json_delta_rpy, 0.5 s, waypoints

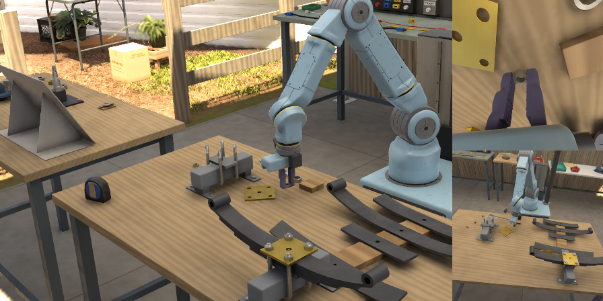R 469 -114 38, 1 0 -100, -98 21 -1, 16. Camera 1645 1115 824, -57 -73 -37, -77 64 -7

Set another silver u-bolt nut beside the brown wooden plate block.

{"arm": {"position": {"x": -7.1, "y": 7.2, "z": -25.3}, "rotation": {"roll": 0.1, "pitch": 0.1, "yaw": -0.1}, "grip": 0.00}}
